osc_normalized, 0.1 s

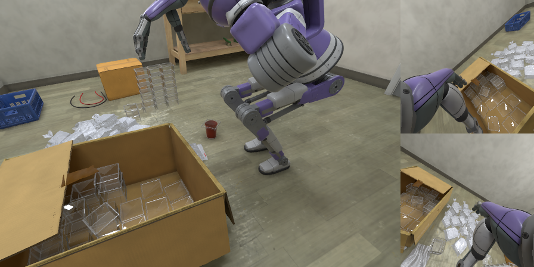R 505 -216 719, 0 0 -100, 100 1 0, 96, tips 15 -36 106, 21 130 107, 4 130 108, -13 131 105. L 530 240 726, 0 0 -100, -100 0 0, 96, tips 15 12 123, 21 -106 124, 4 -106 125, -12 -107 122. Camera 561 788 841, -16 -80 -58, -97 23 -5

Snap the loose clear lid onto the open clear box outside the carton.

[0.028, -0.058, -0.115, -0.001, 0.001, 0.043, -1.00, 0.000, 0.000, 0.000, 0.000, 0.000, 0.000, 0.000, 0.000, 0.000, 0.000, 0.000, 0.000, 0.000, 0.000, 0.000, 0.000, 0.000, 0.000, -1.00, 0.000, 0.000, 0.000, 0.000, 0.000, 0.000, 0.000, 0.000, 0.000, 0.000, 0.000, 0.000]
